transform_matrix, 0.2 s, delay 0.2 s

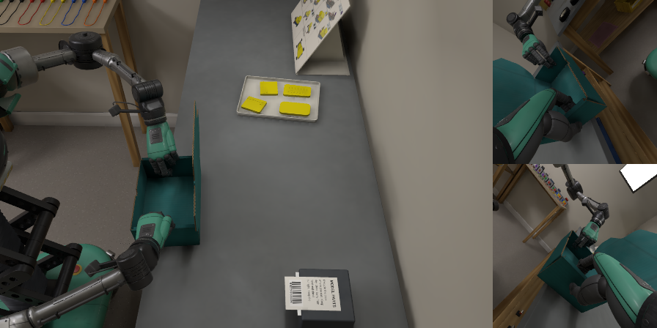R 550 -125 51, 16 38 -91, -15 92 36, 4, tips 14 43 121, 23 63 124, 6 63 124, -10 43 56, -22 42 51. L 528 111 38, 21 10 -97, -10 99 8, 6, tips 14 -38 124, 23 -59 124, 6 -58 123, -10 -44 54, -22 -42 50. Base. Camera 786 -731 973, -3 68 -73, 100 3 -1
right matrix: -0.977 -0.148 0.155 0.550 -0.078 0.920 0.384 -0.125 -0.199 0.363 -0.910 0.051; gripper: 0.004; thumb: 0.014 0.043 0.121; index: 0.023 0.063 0.124; middle: 0.006 0.063 0.124; ring: -0.010 0.043 0.056; little: -0.022 0.042 0.051
left matrix: -0.973 -0.098 0.207 0.528 -0.078 0.992 0.101 0.111 -0.215 0.082 -0.973 0.038; gripper: 0.006; thumb: 0.014 -0.038 0.124; index: 0.023 -0.059 0.124; middle: 0.006 -0.058 0.123; ring: -0.010 -0.044 0.054; little: -0.022 -0.042 0.050
base: 0.000 0.000 0.000

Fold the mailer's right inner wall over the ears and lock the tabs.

right matrix: -0.978 -0.077 0.194 0.550 -0.082 0.996 -0.020 -0.117 -0.192 -0.036 -0.981 0.043; gripper: 0.000; thumb: 0.019 0.062 0.113; index: 0.021 0.052 0.120; middle: 0.005 0.052 0.119; ring: -0.010 0.043 0.057; little: -0.021 0.042 0.051
left matrix: -0.977 -0.097 0.191 0.527 -0.079 0.992 0.100 0.110 -0.199 0.082 -0.976 0.028; gripper: 0.000; thumb: 0.017 -0.057 0.117; index: 0.023 -0.057 0.123; middle: 0.006 -0.056 0.122; ring: -0.010 -0.044 0.055; little: -0.021 -0.042 0.051
